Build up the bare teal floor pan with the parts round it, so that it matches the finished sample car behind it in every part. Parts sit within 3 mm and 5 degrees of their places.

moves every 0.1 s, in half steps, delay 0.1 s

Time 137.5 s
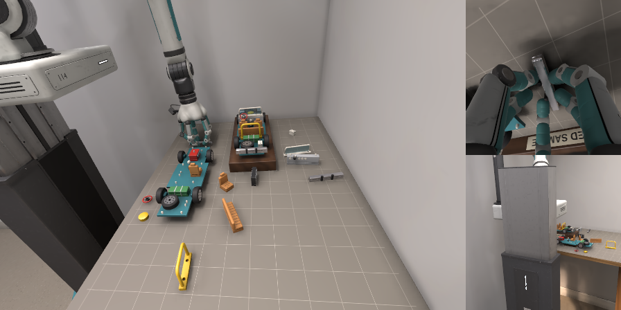C533 R456597424507599488599494509030t500478647i522493647m514518646r486519647l479493646e436434423

R497484497
R499472496500504498500
R499474494501520496500
R500480490501536496500
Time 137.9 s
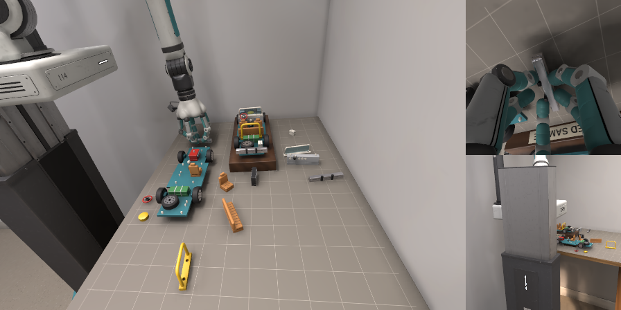C533 R456593424508599488600493506029t500478647i522493646m513518646r486518646l481494645e435431422

R501484488503550497500
R501486488505560497500
R499490485503564497500
R499490487503564495500
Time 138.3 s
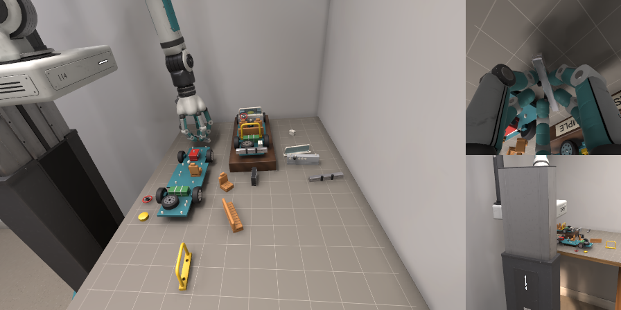C533 R457590422505599488594491467029t500477647i522493646m513518646r486518646l481494645e433428420

R501492488503564495500
R501492488503564497500t500504498i496499499m497498499
R501492488505564497500
R501492488505562497500
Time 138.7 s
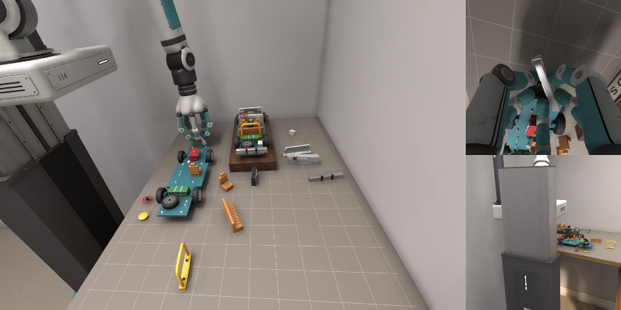C533 R457588420503599488567489427029t500478646i522493646m513518646r486518646l481494645e434427417

R501494486504562499500
R501494488502564499500
R501494488502564499500
R501494488504564499500
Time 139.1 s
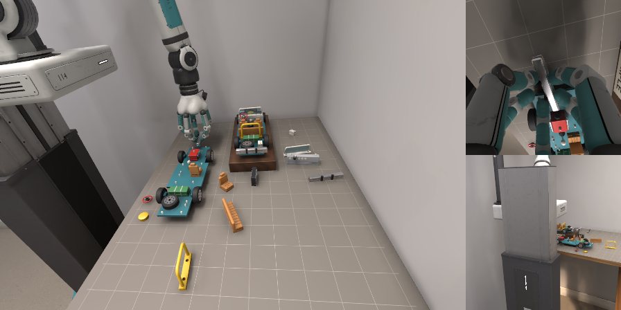C533 R457587417499600490525491404029t500478646i522493646m513518646r486518646l481494645e434426414

R501494488504564499500
R501494488502564499500
R501496488502564499500
R501496488504562499500
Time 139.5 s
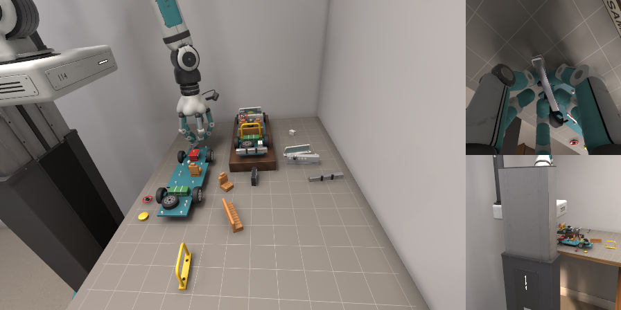C533 R458586415496600494476493403029t500478646i522493646m513518646r486518646l481494645e435426410

R501496488504562499500
R501494488504564501500
R499494485504564501500
R499496485504564501500
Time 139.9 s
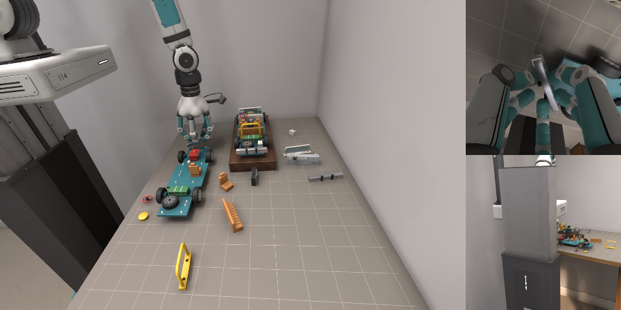C533 R458586413494600500434496425029t500478646i522493646m513518646r486518646l481494645e436425406

R499496487504560501500
R500496490502556500500
R500496490501550502500
R498498489501540502500
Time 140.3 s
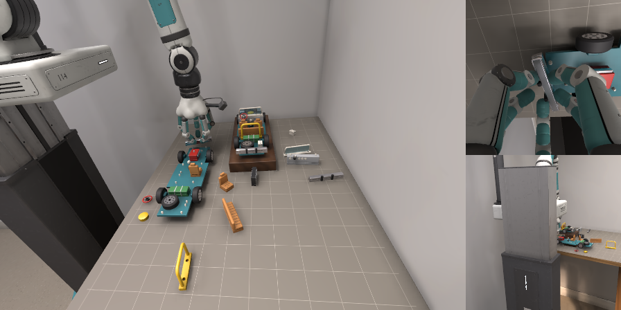C533 R459585411495600504408497461029t500478646i522493646m513518646r486518646l481494645e436424403

R498506491502526500500
R499512494500514500500
R499508496500506500500
hold
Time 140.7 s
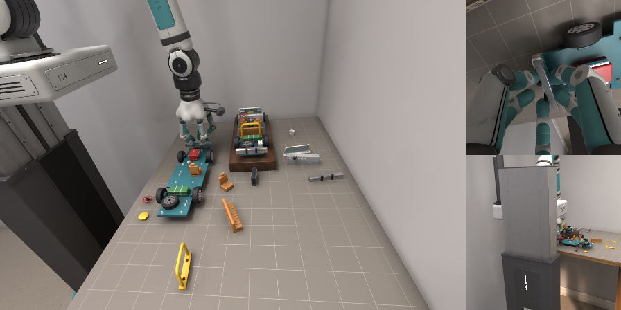C533 R459587410494600506402496478029t500478646i522493646m513518646r486518646l481494645e437426401

hold
hold
R498502500500498498500
R498504500500496498500
R498506500
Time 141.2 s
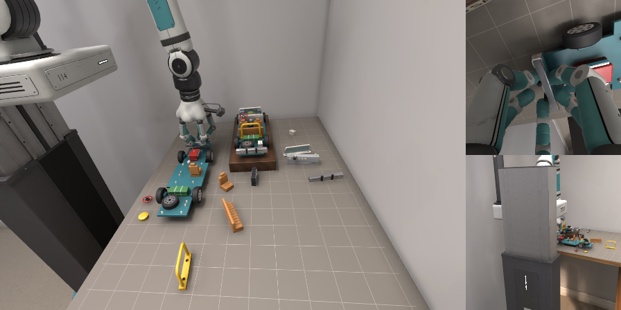C533 R459587410495600506402496478029t500478646i522493646m513518646r486518646l481494645e438426401

R499508498
R499510498
R499510498
hold
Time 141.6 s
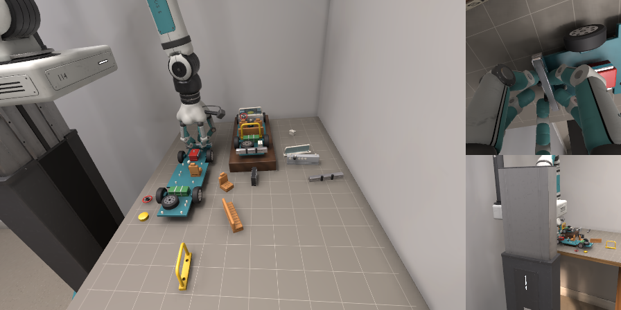C533 R459589410495600506403497477029t500478646i522493646m513518646r486518646l481494645e439428401

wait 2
Rt500503499m498499500r503499499
Rt500501500i499500500m499500500r501499500
Rt500499500i501500500m500501500r499500500
Rl499500500
Rt500499500i501499500m501501500r500501500l498499500
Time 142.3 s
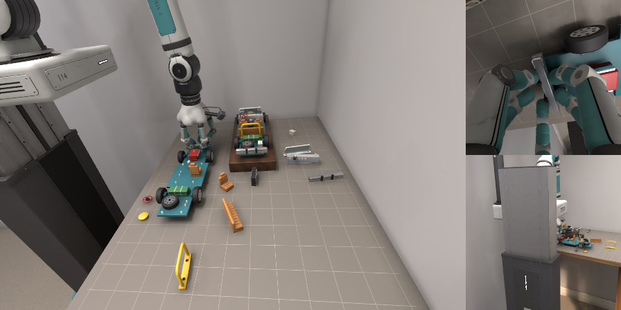C533 R459590410495600506403497477031t500477647i522493646m514519646r485518646l481494645e439428401

Rt500499500i502499500m501501500r500501500
Rt500497500i504498500m502503500r499503500l496499500
Rt500493500i507497501m503505500r497505500l494498501
Ri508497501l494498502
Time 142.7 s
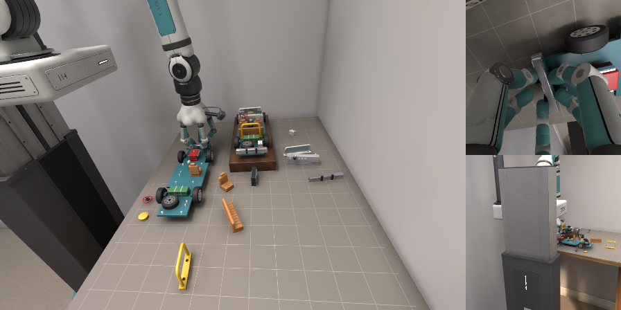C533 R459590410495600506403497477035t500474647i524492646m515520646r484520646l479493644e439428401

Rt500497500i508498501r499503500l495498502
Ri506500500m502503501l496499501
R498498500m502503501r500501500
R498492501m503503501
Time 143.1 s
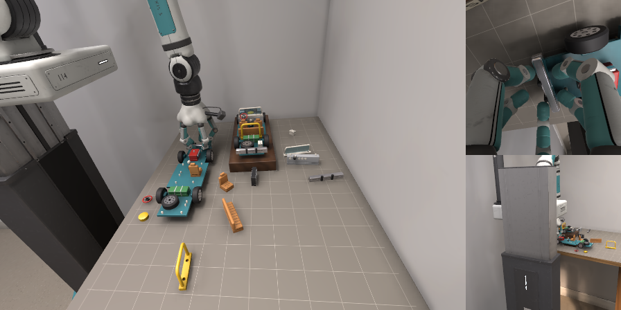C533 R459590410495600506403497477042t500470647i531489646m516522646r483524646l473491646e439428401

R498482500m503503501
R501470496502500500500i499502500m501501500
R512462484504490499500i497501500
R525460471505476497500i496501500m499499500
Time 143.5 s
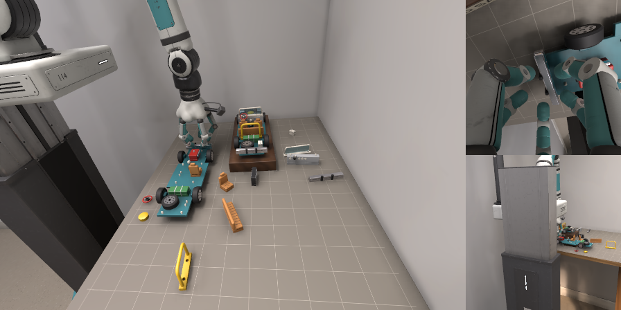C533 R460585409495600507403497476045t500470647i532490646m519525647r482524646l472491646e437425401

R536468459505460495500
R544476455506446493500
R546484453506440491500
R544488455506440491500t500502500i499500500m499499500r501499500l501500500
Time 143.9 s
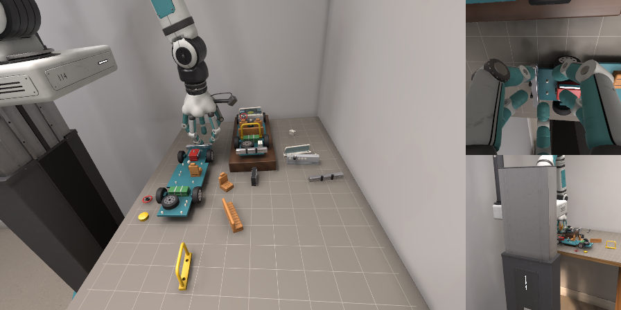C533 R468579401497599510416503445044t500470647i529491646m518524647r482524646l472491646e435422393

R543492457504440491500t500502499i498500499m499498499
R541494458502438490500t500504498i495501498m496495498r503495498l505502498
R539496458502438490500t500501500i498501500m499499500r501499500l502501500
R539498458503440488500t500502500i498501500m498498499r502498499l503501499
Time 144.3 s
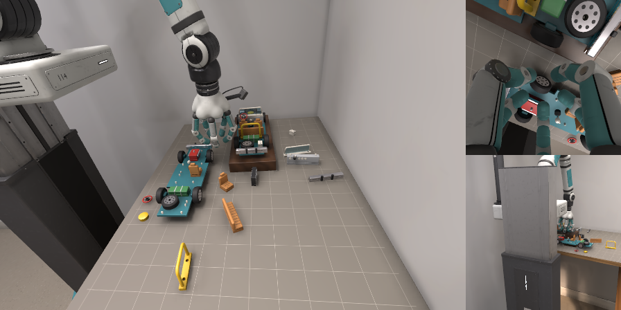C533 R478578392498599512450509414038t500473645i526491645m516521646r484522646l474492646e436423387

R540498460503440488500t500502500i498501499m498498499r502498499l503501499
R540500460500438490500t500499501i501499501m501501501r499501501l499499501
R538504460500438490500t500499501i501500501r499501501l498499501
R538504460500440490500
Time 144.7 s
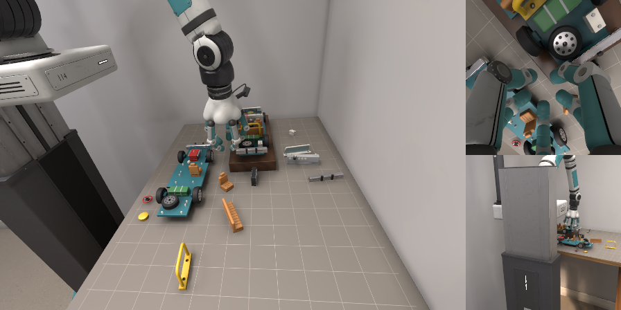C533 R487578383500599513494513401036t500473646i526492646m515521646r485521646l475492646e438426381

R538506460500440490500
R540508460501438488500
R538514460500440490500
R538518462498444489500
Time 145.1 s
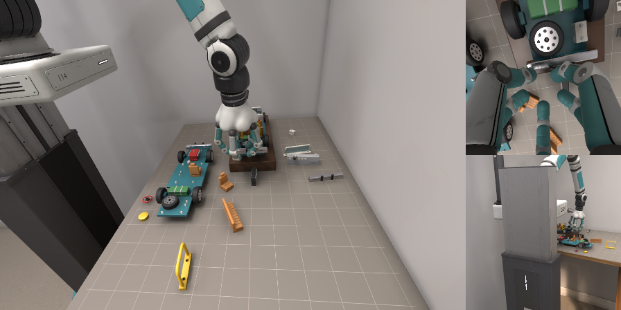C533 R496580375501599514540512409038t500473647i527492646m516522647r484522646l474491646e441431376

R535524463498450491500
R530530468500460492500
R519534480499478496500
R509532490499492498500
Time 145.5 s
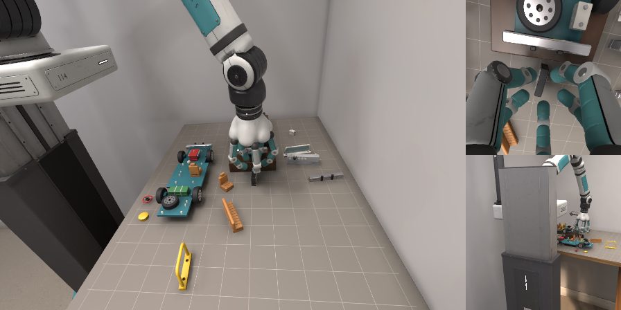C533 R504586368502599514568509427038t500473647i527492646m516522647r484522646l474491646e446439372

R502520499
hold
hold
hold
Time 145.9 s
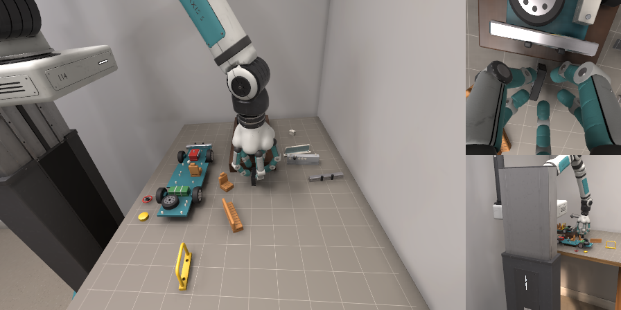C533 R504590367502599514570508429038t500473647i527492646m516522647r484522646l474491646e448443371

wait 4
R498504500
R498510500500498500500
R498514500
R498514500t500502500i498500500m499498500r501499500l501500500
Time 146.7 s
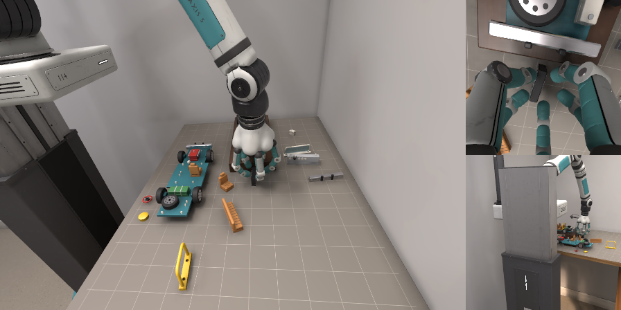C533 R504591367502599514570508429038t500473647i527492646m516522647r484522646l474491646e448444371

R496508499t500505500i495501500m497496500r502497500l504501500
R496502499t500506500
Rt500506500i495501500m497496500r503496500l504502500
Rt500501500i495501500m497496500r503496500l504502500
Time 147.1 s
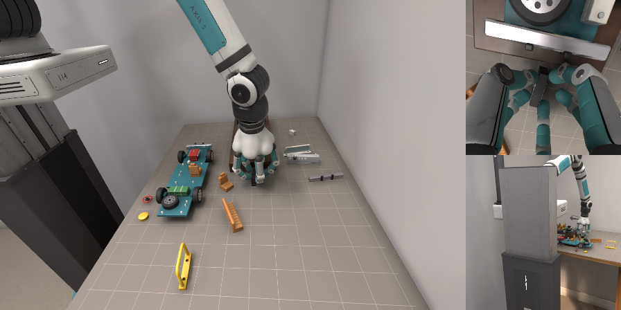C533 R504594367502599514570508429032t500477647i523493647m514519647r486520646l476492646e449445371

Ri495501500m497496500l504502500
Rt500499499i494501500r503495500l501500500
Rt500506498i495501498m497497498r501496498l504501498
Rt500508497i496500497m497497497r501496497l504502497
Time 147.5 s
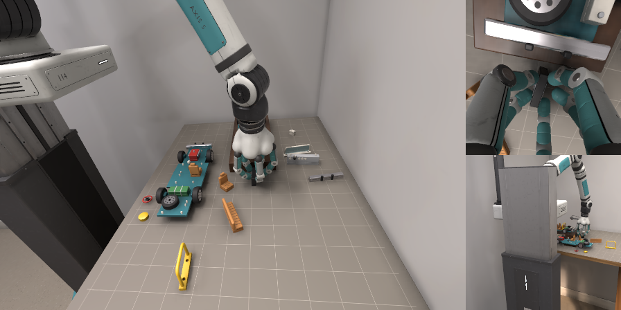C533 R504593367502599514570508429026t500477647i520494648m511515647r488518647l479493647e449445371

R498494500m498497497l505502497
R499486498i496498498l505502498
R497482487i496497499r500496499
R497486470498500501500l504502498
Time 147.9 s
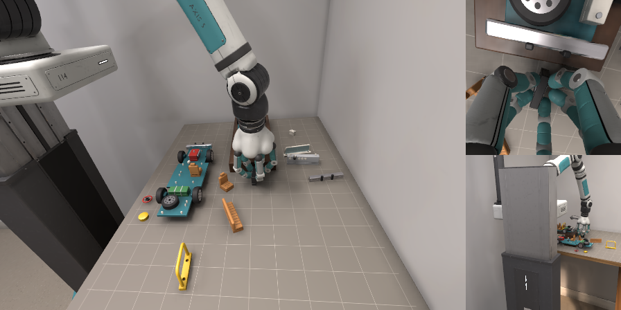C533 R504592367502599514570508429021t500480646i519496646m509512644r489517645l480493646e449445371

R498492456494502501500l504503498
R499496451494502501500
R500500459494500501500
R499504471496500501500
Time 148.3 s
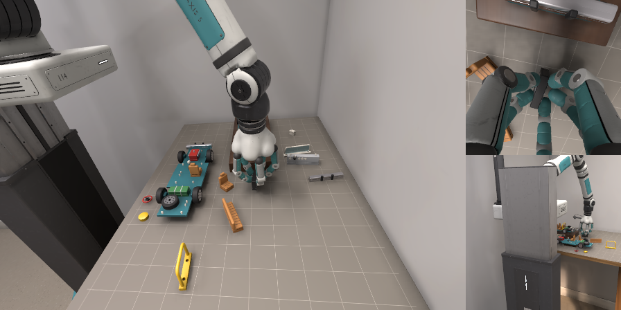C533 R504591359502599511569506428020t500480646i519496646m509512644r490517646l480494646e448444367

R498506483
R498508493i496496498l504503498
R498510500
R498508501
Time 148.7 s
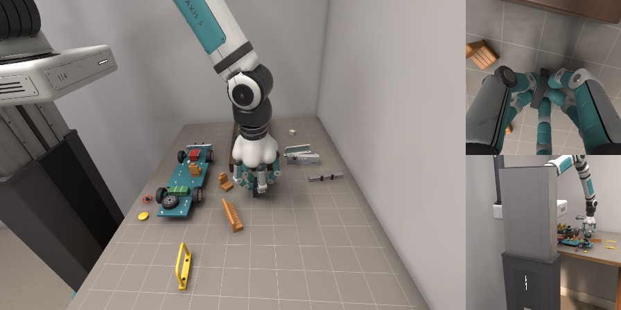C533 R504592354501600509569506428020t500480646i519496646m509512644r490517646l480494646e448446365

R498504501
Rr499495499
R498500500
hold
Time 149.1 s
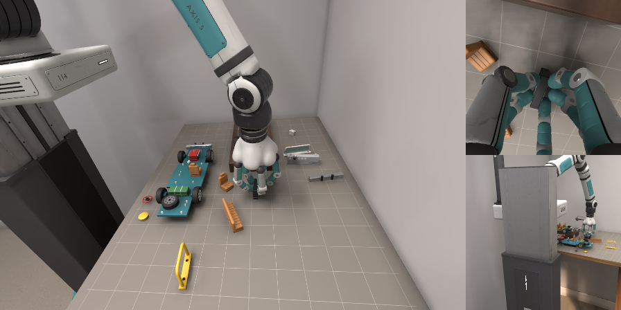C533 R504594355501600509569505428020t500480646i519496645m509512644r490517646l480494646e448447365

hold
Rt500502499i498498500r499497499l502502499
Rt500499500i500500501r500500499l501500500
Ri501500500m500501500r500501500l499500500
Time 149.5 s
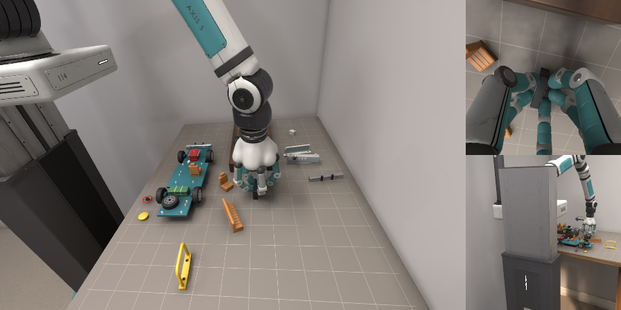C533 R504594354501600509569505428021t500480646i519496646m509512644r490517646l480494646e448447365

Rt500499500m501501500r499501500l499500500
Rt500499500i501499499m501502500l498500500
Rt500499500i502498500m502502500r498501500
Rt500496500i505497500m503504500r496504500l495499500
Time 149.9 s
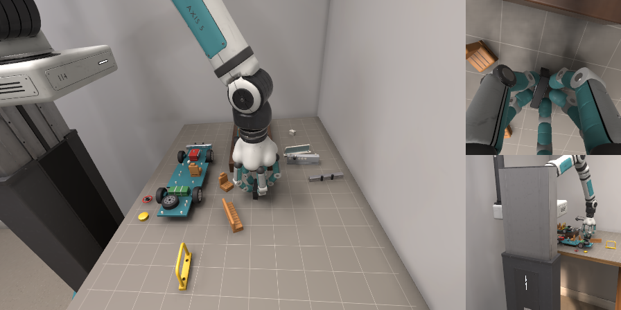C533 R504594354501600509569505428023t500478646i520497645m510513644r490519646l479493646e448447365

Rt500495499i505497500r497503500l496499499
Rt500497499i503498500
Rt500498501i501499501m502503502r499501501l499500501
R500496500t500499501i500499501m503504502r498500501l500500501
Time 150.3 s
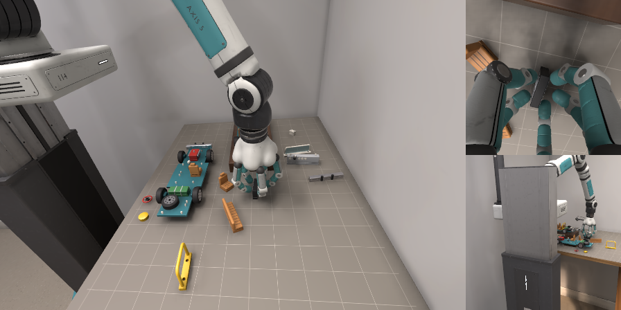C533 R504594354501600509569505428032t500474646i524494645m512516644r487522646l475492645e448447365

R501494502i500498501m503504502
R500488502
R498478500m501502501
R498476500496500501500t500497500i504498500m503504501r498503500l496499500
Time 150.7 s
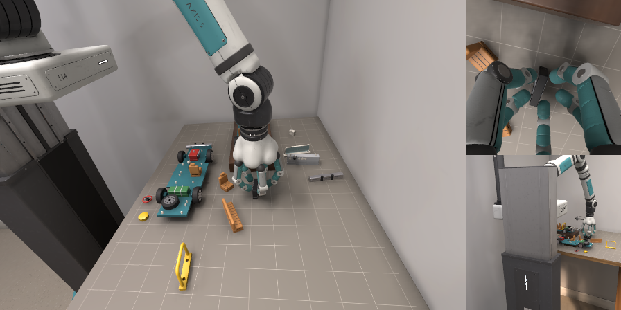C533 R504592355501600509569505428036t500473647i525492646m515520646r485522647l475492646e448446366

R498480500489500502500
R500488500487500501500
R500500500491500502500r499501500
R498506500494500501500
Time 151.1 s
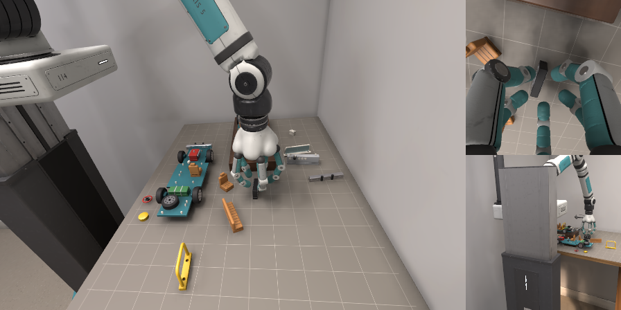C533 R504589355500600502569501428043t500470647i528491646m517524647r483524647l472491646e447443368

hold
R498498500
hold
hold
R499506498
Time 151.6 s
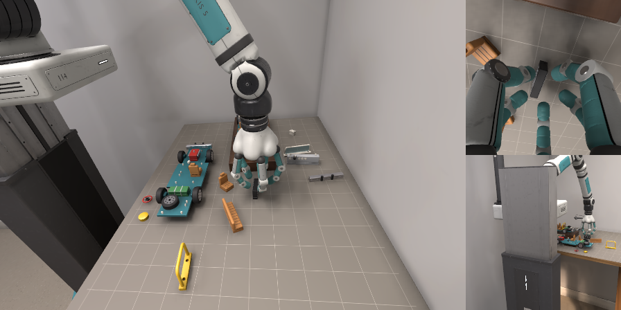C533 R504590354500600500569500428043t500470647i528491646m518524647r483524647l471491646e448443369

R499512496
R499516498
R498514500t500502500i499500500m499498500r501498500l501500500
R496508499t500505500i496501500m497496500r503495500l504501500
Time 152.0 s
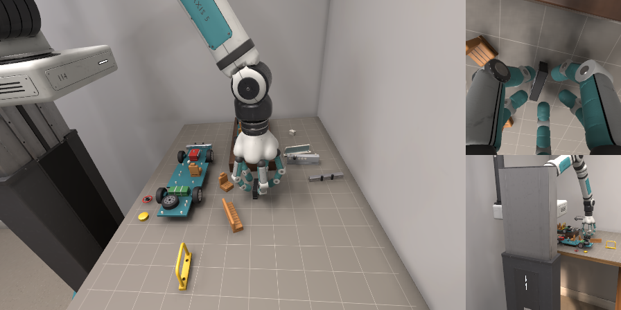C533 R504592354500600500569500428043t500470647i528491646m518524647r483524647l471491646e449445368

R496502501t500505500i494502500m497496500l506501500
Rt500505500m497496500r503495500
R498498500t500505500i496502500m497496500r503495500l504501500
Ri496502500m497496500l504502500
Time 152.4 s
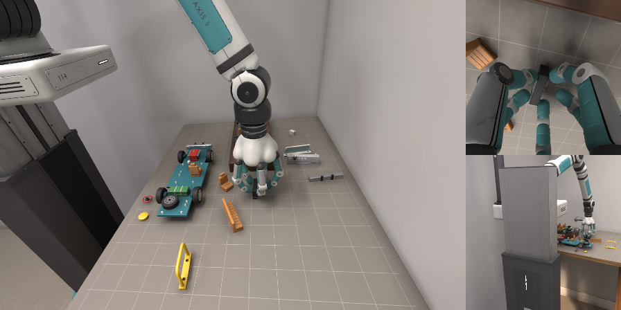C533 R504594354500600500569500428033t500476647i524492646m515520647r486520647l476492646e449446368

Rt500500499i496501500l504502500
Rt500503498i496500498m497497498r503496497l504501498
R498496500t500504497i496500497m497497497r503495496l504501497
R498484501t500506498i496500498m497497497r503495497
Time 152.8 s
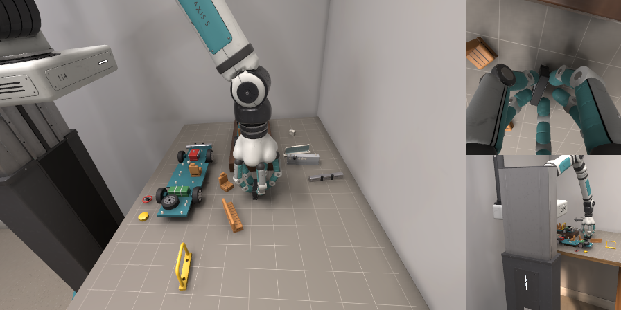C533 R504594354500600500569500428027t500477646i521494647m512516647r488517647l479493647e449446368

R495468503r500496499l503502499
R484454515500492502500t500504499l503503499
R473446528497480503500i497498499m500499500
R455448549495462503500
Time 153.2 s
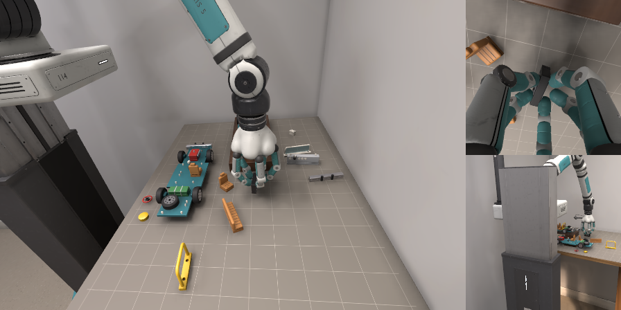C533 R503588355500600500571500430021t500480646i520496645m509514644r490516645l480493646e447441370

R441458566495446505500
R436470571492438506500
R438478570492436506500
R439486566494438507500
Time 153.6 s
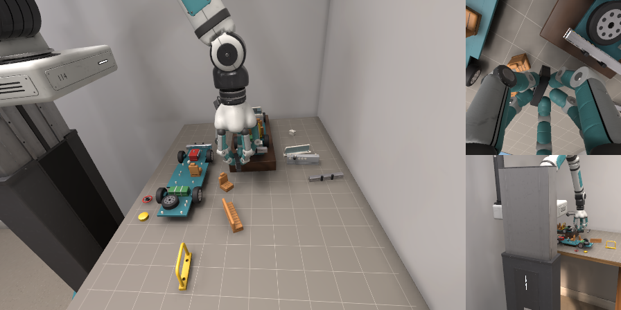C533 R492579368498600494592500460021t500480646i520496645m510513644r490516646l480493646e440429379

R440490564497438505500i497497499r498496499l504503498
R440494562499436506500
R442496562499436506500
R442500562499438506500
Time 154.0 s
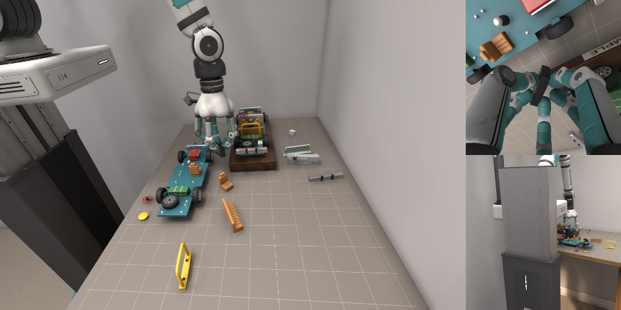C533 R479577382498599490600503507021t500480646i520496645m510513644r490516646l480493646e436423389

R442504560499438506500
R445508557499440506500
R448510553501444506500i497496500
R453514549501452506500
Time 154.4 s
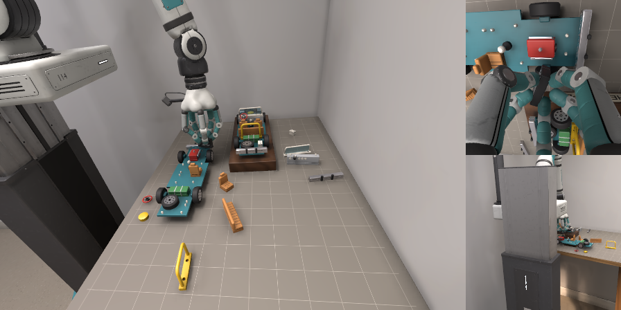C533 R467578396499599487585507551021t500480646i520496645m510513644r490516646l480493646e432420398

R462518540501462504500
R474524525503478503500
R486528509503492503500
R496518501
